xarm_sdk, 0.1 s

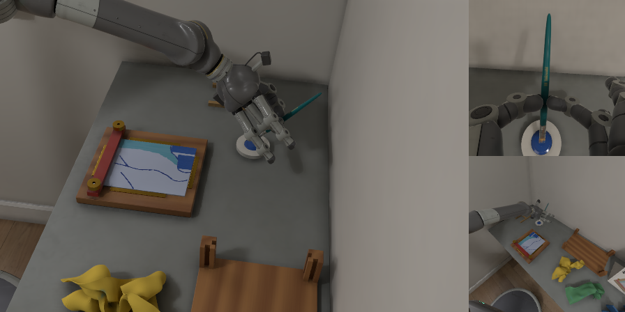R 910 4 99, 70 -35 -62, -42 -91 4, 4, tips 0 -18 158, 30 100 174, 0 10 160, -30 100 174. Base. Camera 474 -864 905, 26 67 -69, 95 -30 6
arm.set_servo_cartesian([909.7, 3.8, 99.1, 176.6, -51.4, -22.0])
arm.set_gripper_position(24)
arm.move_thumb(0.0, -18.0, 158.2)
arm.move_index(30.3, 100.0, 173.6)
arm.move_middle(0.0, 9.5, 160.1)
arm.move_ring(-30.3, 100.3, 173.7)
base.move(0.0, 0.0, 0.0)

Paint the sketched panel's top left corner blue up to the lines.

arm.set_servo_cartesian([909.6, 5.0, 89.1, 177.2, -51.9, -22.2])
arm.set_gripper_position(0)
arm.move_thumb(0.0, -15.0, 156.1)
arm.move_index(30.3, 99.7, 173.8)
arm.move_middle(0.0, 4.7, 157.6)
arm.move_ring(-30.3, 100.2, 173.8)
base.move(-0.1, 0.0, 0.0)
